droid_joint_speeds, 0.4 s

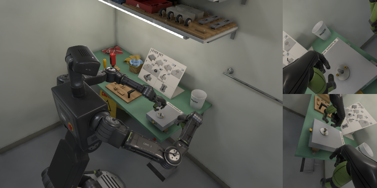R joints 55 52 -50 80 94 -69 -48, 538 -281 120, 1 0 -100, 44 90 1, 40, tips 15 9 125, 15 85 125, 6 44 74, -10 40 66, -21 39 59. L joints 79 6 -91 80 42 -74 72, 555 -69 119, 2 5 -100, -99 15 -1, 6, tips 18 -32 106, 18 -62 108, 6 -44 74, -10 -40 66, -21 -39 59. Torso joints 467. Base. Camera -289 -797 1147, 52 58 -63, 76 -65 4

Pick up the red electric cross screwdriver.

[0.00, 0.00, 0.00, 0.00, 0.00, 0.00, 0.00, 0.58, 0.000, 0.000, 0.000, 0.000, 0.000, 0.000, 0.000, 0.000, 0.000, 0.000, 0.000, 0.000, 0.000, 0.000, 0.000, 0.02, 0.00, 0.02, 0.01, 0.02, -0.03, -0.01, 0.93, 0.000, 0.000, 0.000, 0.000, 0.000, 0.000, 0.000, 0.000, 0.000, 0.000, 0.000, 0.000, 0.000, 0.000, 0.000, 0.000, 0.000, 0.000, 0.000]
